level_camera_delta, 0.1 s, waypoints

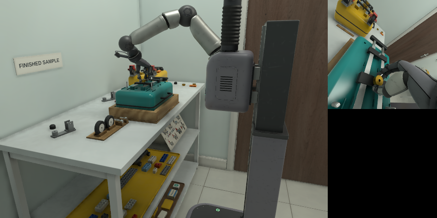R -105 226 1175, 0 100 0, 72 0 69, 22, tips 11 21 105, 20 55 106, 5 55 105, -9 36 47. Base. Camera 1153, 0 31 95, 100 1 0

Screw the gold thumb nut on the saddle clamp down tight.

R501499499500459500512t501495500i499509500m500508500r500499504 B500500500
